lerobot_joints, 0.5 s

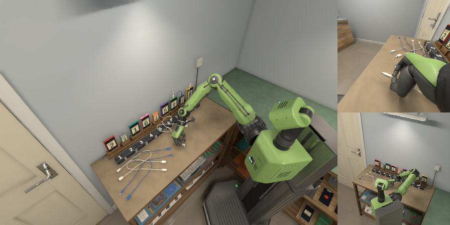R joints -39 117 106 29 115, 436 -287 34, -22 41 -89, 87 49 1, 0, tips 17 39 106, 19 51 108, 7 44 63, -10 42 56. Torso joints 600. Base. Camera 593 371 1041, -8 -69 -72, -99 14 -3
{"j1.pos": -39.4, "j2.pos": 117.4, "j3.pos": 105.6, "j4.pos": 28.7, "j5.pos": 115.1, "grip.pos": 0, "thumb_x.pos": 16.9, "thumb_y.pos": 38.7, "thumb_z.pos": 106.2, "index_x.pos": 19.4, "index_y.pos": 51.0, "index_z.pos": 107.7, "middle_x.pos": 6.6, "middle_y.pos": 44.5, "middle_z.pos": 63.4, "ring_x.pos": -10.1, "ring_y.pos": 42.4, "ring_z.pos": 55.9, "t1.pos": 600.1, "forward.pos": 0.0, "left.pos": 0.0, "turn_left.pos": 0.0}

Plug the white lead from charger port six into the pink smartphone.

{"j1.pos": -39.5, "j2.pos": 117.2, "j3.pos": 105.6, "j4.pos": 28.8, "j5.pos": 115.0, "grip.pos": 1, "thumb_x.pos": 21.0, "thumb_y.pos": 59.5, "thumb_z.pos": 91.9, "index_x.pos": 23.4, "index_y.pos": 32.2, "index_z.pos": 93.1, "middle_x.pos": 6.6, "middle_y.pos": 44.5, "middle_z.pos": 63.4, "ring_x.pos": -10.1, "ring_y.pos": 42.4, "ring_z.pos": 55.8, "t1.pos": 600.1, "forward.pos": 0.0, "left.pos": 0.0, "turn_left.pos": -7.5}
